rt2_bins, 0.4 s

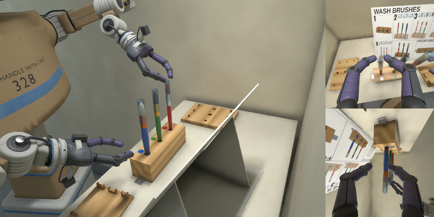R 401 -180 137, 68 61 -41, -67 74 0, 36, tips 0 -26 146, 0 26 147. L 498 23 254, 71 -41 -56, -50 -86 0, 16, tips 0 18 146, 0 -15 146. Base. Camera 588 -657 509, -14 87 -47, 99 12 -7

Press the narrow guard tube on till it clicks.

0 128 128 128 128 128 128 183 128 128 128 128 128 128 128 128 128 128 128 128 219 128 127 128 128 128 128 128 128 128
